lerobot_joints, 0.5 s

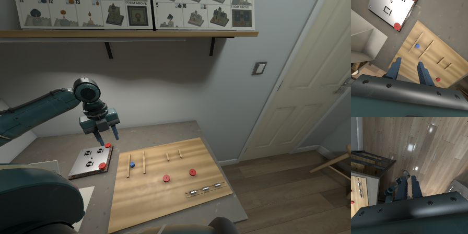R joints 101 102 -86 120 -85 104 -132, 286 -466 281, 0 -1 -100, -50 -87 1, 12. L joints 20 81 -8 122 89 -105 -91, 337 390 245, 0 0 -100, 82 -57 0, 44. Torso joints 446. Base. Camera 112 30 591, 77 27 -58, 33 -94 0
{"right_j1.pos": 101.0, "right_j2.pos": 102.3, "right_j3.pos": -85.8, "right_j4.pos": 119.7, "right_j5.pos": -85.0, "right_j6.pos": 104.3, "right_j7.pos": -132.0, "right_grip.pos": 11, "left_j1.pos": 19.6, "left_j2.pos": 81.0, "left_j3.pos": -8.0, "left_j4.pos": 121.9, "left_j5.pos": 88.9, "left_j6.pos": -104.7, "left_j7.pos": -90.7, "left_grip.pos": 40, "t1.pos": 445.9, "forward.pos": 0.0, "left.pos": 0.0, "turn_left.pos": 0.0}

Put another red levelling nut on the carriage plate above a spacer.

{"right_j1.pos": 101.0, "right_j2.pos": 102.3, "right_j3.pos": -85.8, "right_j4.pos": 119.7, "right_j5.pos": -85.0, "right_j6.pos": 104.3, "right_j7.pos": -132.0, "right_grip.pos": 11, "left_j1.pos": 52.2, "left_j2.pos": 63.2, "left_j3.pos": -35.4, "left_j4.pos": 123.0, "left_j5.pos": 87.3, "left_j6.pos": -115.4, "left_j7.pos": -57.1, "left_grip.pos": 40, "t1.pos": 446.0, "forward.pos": -0.1, "left.pos": 0.0, "turn_left.pos": 0.0}
